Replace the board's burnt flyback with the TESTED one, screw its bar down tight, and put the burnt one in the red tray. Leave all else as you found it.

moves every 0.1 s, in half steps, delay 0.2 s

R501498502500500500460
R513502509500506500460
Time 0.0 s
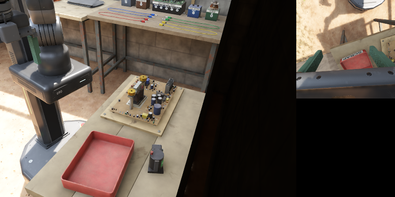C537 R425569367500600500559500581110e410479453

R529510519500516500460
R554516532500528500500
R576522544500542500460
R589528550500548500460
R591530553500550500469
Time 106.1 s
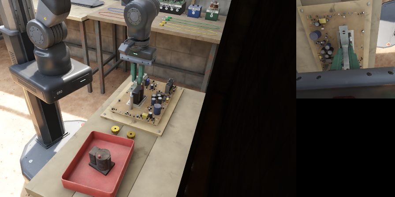C537 R498603415500600500407500537013e442486459

R497514499
R497514499
R497512502
R498508501
hold
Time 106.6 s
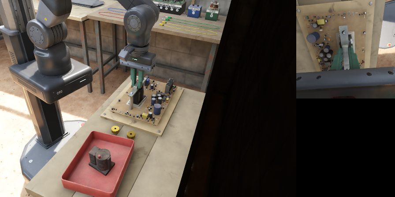C537 R498608415500600500407500537013e444487457

R498500501
hold
R498500501500500500517
hold
hold
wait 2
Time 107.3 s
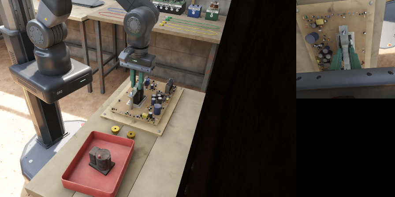C537 R498609415500600500407500537028e445487457

hold
R498484501
R497468495500500500510
R484462472
R470468443
R460482416
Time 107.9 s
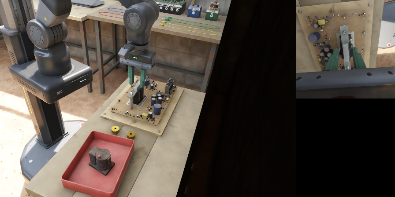C537 R498605414500600500407500537030e443486458

R454494403
R453512402
R456530407
R464558426
R474580448
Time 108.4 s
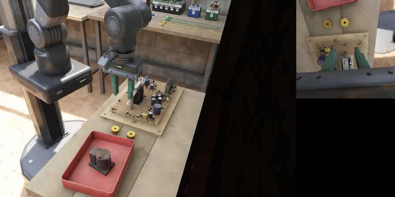C537 R487603390500600501407500537040e440487448

R485576474497500499500
R495556492
R498528501
hold
R499500503
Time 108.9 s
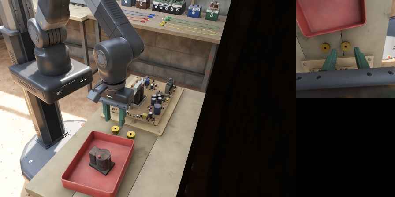C537 R482621380500600500407500537040e447496435

hold
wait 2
R500512500
R500526500
R498532501
R498528501
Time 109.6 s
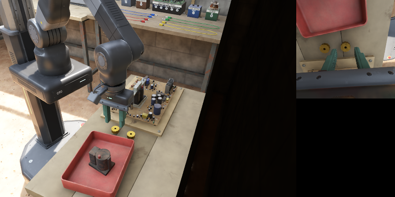C537 R482622380500600500407500537040e448496434

R498524501
R498520501
hold
hold
R499498503500500500481
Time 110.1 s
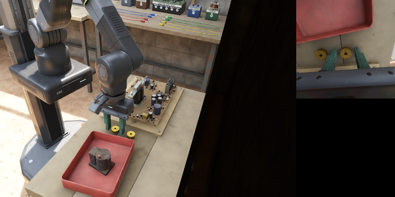C537 R482630380500600500407500537040e451500431

hold
hold
hold
hold
hold
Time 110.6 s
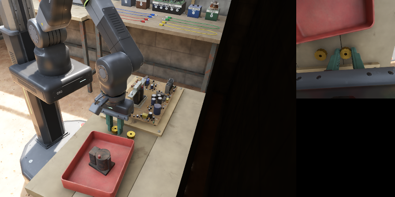C537 R482630380500600500407500537025e451500431

R498498501500500500495
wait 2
R498490501
R499476503
R499454503
R502434503
R503422508
R503418512
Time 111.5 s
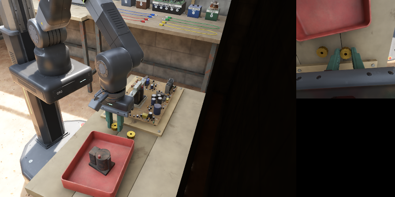C537 R482625380500600500407500537025e449498433

R507418522
R513424532
R523440547
R529458560
R531478570
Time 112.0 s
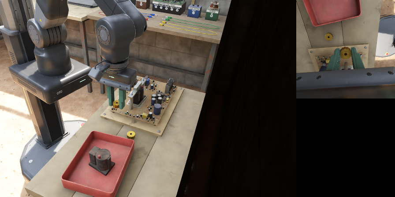C537 R484604385500600500407500537025e440489444

R532494572
R527504561
R519508545
R508504523
R501500509
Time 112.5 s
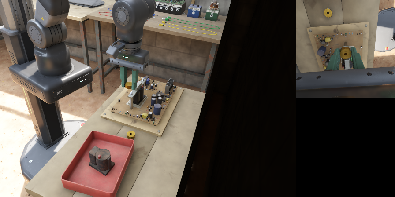C537 R493599402500600500407500537025e439486454

hold
hold
R497518499
R498536501
R500532500
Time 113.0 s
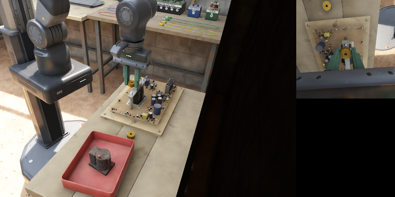C537 R494600405500600500407500537025e440486455

R500518500
R498512501
R498514501
hold
hold
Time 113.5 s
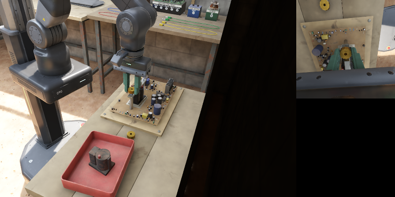C537 R494607405500600500407500537025e443488453

R500502500500544500500
R500502500499590498500
R500502500499610498500
R500502500500612500500
R500502500500612500500
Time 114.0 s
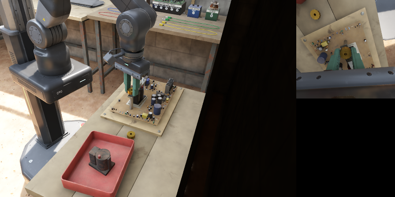C537 R494608405500600500431500572025e444488452

R500502500499612498500
R500502500499610498500
R500502500500610500500
R500502500500612500500
R500502500500612500500
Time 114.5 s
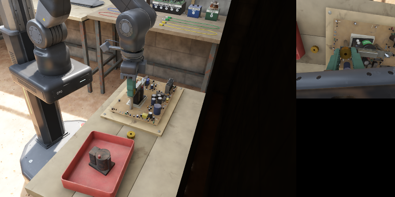C537 R494608405500600500526500597025e444488452

R500502500500612500500
R500502500500612500500
R500502500500612500500
R500502500500610500500
R500502500500610500500
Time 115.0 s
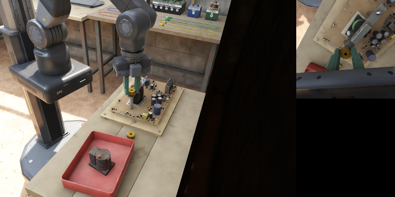C537 R494608405500600500599500516025e444488452

R500502500500612500500
R500502500500612500500
R500502500500612500500
R500502500500612500500
R500502500500612500500
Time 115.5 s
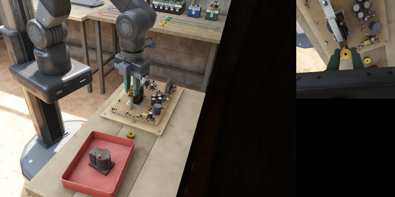C537 R494608405500600500572500431025e444488452

R498502501500610500500
R498502501500604500510
R498502501500566500505
R498502501500524500500
hold
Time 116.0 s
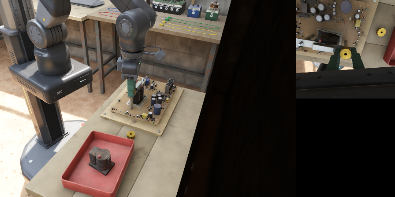C537 R494608405500600500484500401025e444488452

R498500501500492500500
R498498501500452500500
R498498501500408500500
R498498501500388500500
R498498501500386500500
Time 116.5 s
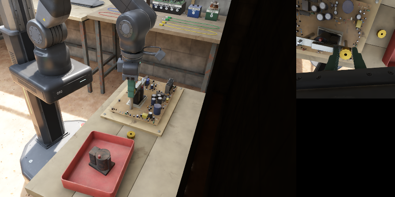C537 R494608405500600500504500400030e444488452

R498498501500384500500
R498498501500384500500
R498500501500384500500
R498500501500384500500
R498498501500384500500
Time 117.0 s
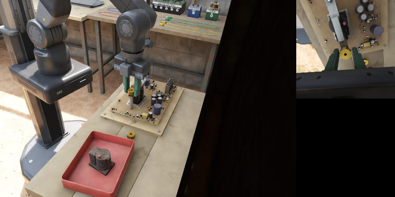C537 R494608405500600500590500457030e444488452

R498498501500384500500
R498498501500384500500
R498498501500386500500
R498498501500386500500
R498498501500384500500
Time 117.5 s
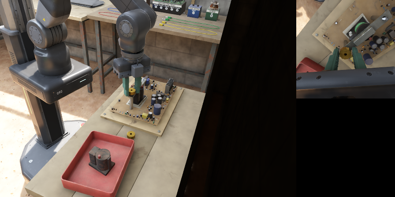C537 R494608405500600500580500560030e444488452

R498500501500384500500
R498500501500384500500
R498498501500384500500
R498498501500384500500
R498498501500384500500
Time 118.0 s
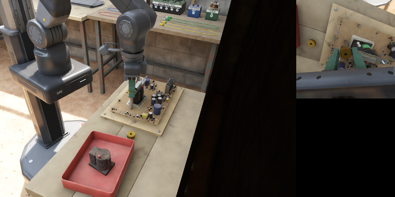C537 R494608405500600500485500599030e444488452

R498498501500384500500
R498498501499384498500
R498498501499384498500
R497498499500384500500
R498498501500384500500
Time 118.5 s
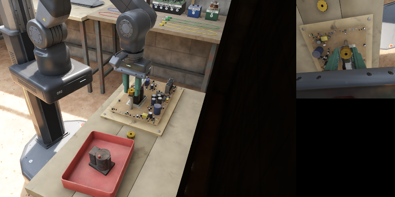C537 R494608405500600500402500522030e444488452

R498500501500386500500
R498500501500394500500
R498498501500432500500
R498498501
R498498501500496500500
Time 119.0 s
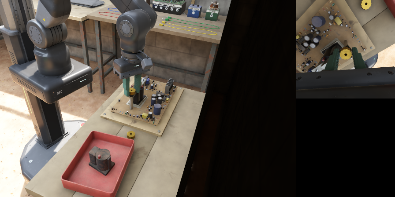C537 R494608404500600500425500434030e444488452

hold
hold
R498498501499500498491
hold
hold
R498500501
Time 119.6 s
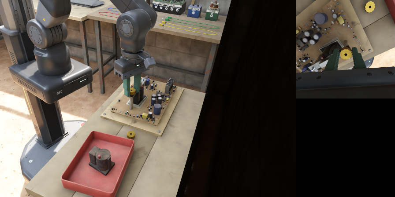C537 R494608404500600500426500433030e444488452

hold
hold
R498500501500508500500
R498500501500550500495
R498500501500592500500
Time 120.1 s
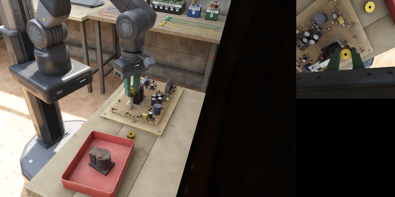C537 R494608404500600500426500433025e444488452

R498500501500612500500
R498500501500616500500
R499500503500616500500
R499500503500616500500
R499500503500616500500
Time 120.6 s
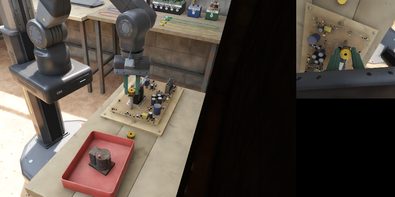C537 R494608404500600500400500505025e444488452

R501500502500616500500
R501500502500616500500
R501500502500616500500
R500500500500616500500
R500500500500616500500
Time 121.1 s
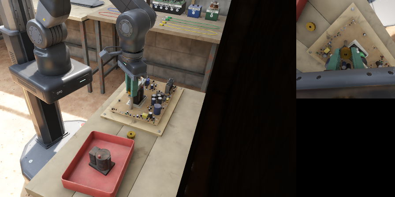C537 R494608404500600500458500591025e444488452

R500500500500616500500
R500500500499616498500
R500500500500616500500
R500500500500616500500
R500500500500616500500
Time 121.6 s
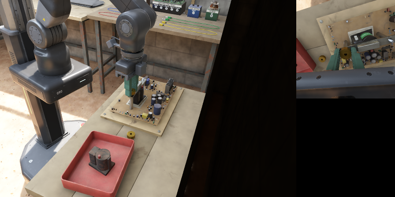C537 R494608405500600500561500579025e444488453

R500500500500616500500
R500500500498616501500
R499500498498614501500
R499500498500614500500
R499500498500616500500
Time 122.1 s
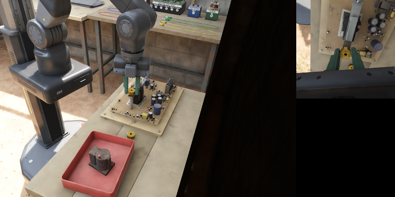C537 R494608405500600500598500482025e444488452

R499500498500616500500
R497500499500616500500
R497500499498616501500
R497500499500608500510
R498500501500568500505
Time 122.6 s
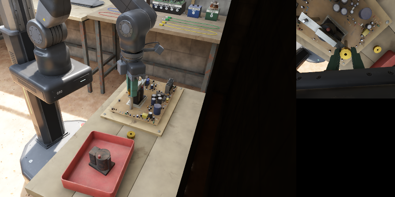C537 R494608405500600501531501405025e444488452

hold
R498500501500504500500
R498500501500492500500
R498500501500452500500
R498498501500408500500
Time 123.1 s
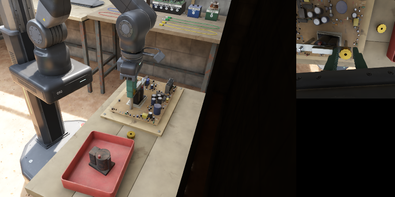C537 R494608405500600501479501402030e444488452

R498498501500388500500
R498498501500384500500
R498498501500384500500
R498498501500384500500
R498498501500384500500
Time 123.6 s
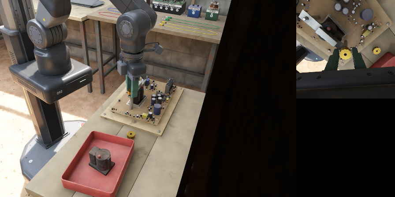C537 R494608405500600500563501423030e444488452

R498500501500384500500
R498500501500384500500
R498498501500384500500
R498498501502386499500
R498498501500386500500
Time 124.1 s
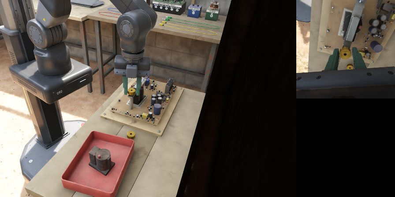C537 R494608405499600500600501510030e444488452

R497498499500384500500
R498498501500384500500
R498500501500384500500
R498500501500384500500
R498498501500384500500
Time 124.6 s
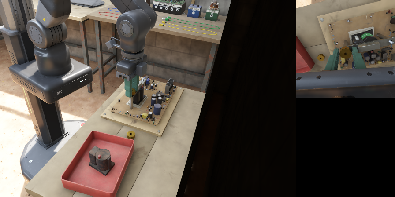C537 R494608404500600500538500592030e444488452

R498498501500384500500
R498498501500384500500
R498498501500384500500
R498498501500384500500
R498500501500384500500
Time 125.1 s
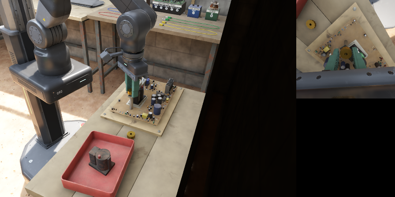C537 R494608404500600500428500569030e444488452

R498500501500386500500
R498498501500386500500
R498498501500384500500
R498498501501392497500
R498500501502432499500
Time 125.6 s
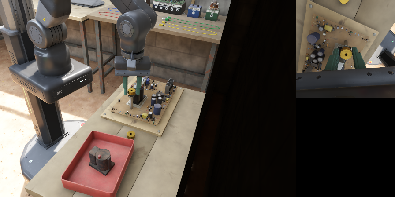C537 R494608404500600500402500479030e444488452

R497498502500476500500
R498498501
hold
R498500501500500500491
hold
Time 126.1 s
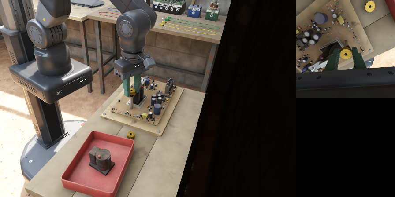C537 R494608405500600500426500433030e444488452

hold
hold
R498498501500508500500
R498498501500548500500
R498498501499592498495
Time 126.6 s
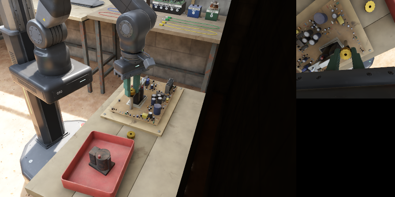C537 R494608404500600500425500434025e444488452

R498498501499612498500
R498498501500616500500
R498498501500616500500
R498498501500616500500
R500498500500616500500
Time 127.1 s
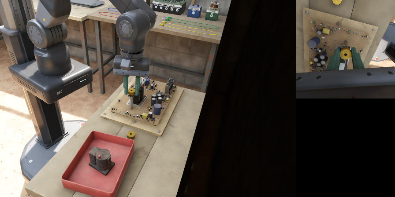C537 R494608404500600500401500516025e444488452

R500498500500616500500
R500498500500616500500
R500498500500616500500
R500498500500616500500
R500498500500616500500
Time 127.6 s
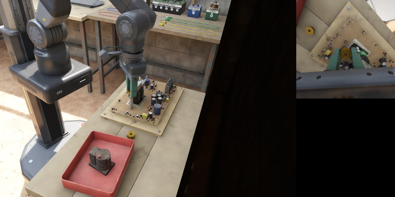C537 R494608405500600500479500598025e444488452

R500498500500616500500
R500498500500616500500
R500498500500616500500
R500498500500616500500
R500498500500616500500
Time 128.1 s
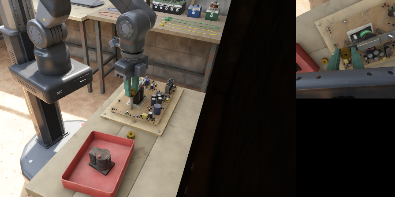C537 R494608405500600500570500572025e444488452

R500498500500616500500
R500498500500616500500
R500498500500616500500
R499498498500616500500
R499498498500616500500
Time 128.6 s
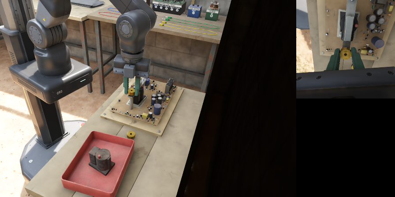C537 R494608405500600500592500462025e444488452

R499498498500614500500
R500498500500614500500
R498498501500616500500
R498498501500608500510
R498498501500568500505
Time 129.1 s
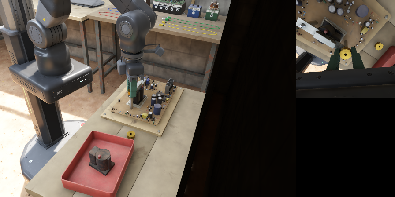C537 R494608405500600500520500402025e444488452

R498498501500526500500
hold
R498500501500492500500
R498500501500450500500
R498498501500408500500
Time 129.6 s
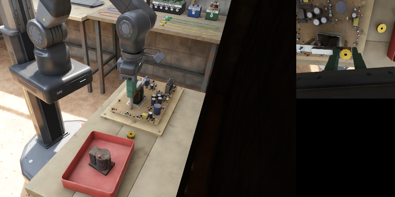C537 R494608405500600500479500402030e444488452

R498498501500388500500
R498498501500384500500
R498498501500384500500
R498498501500384500500
R498498501500384500500
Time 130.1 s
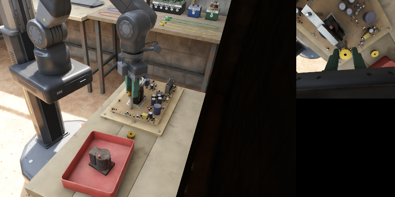C537 R494608405500600500563500422030e444488452

R498498501500384500500
R498498501500384500500
R497500499500384500500
R497500499500384500500
R498498501500384500500
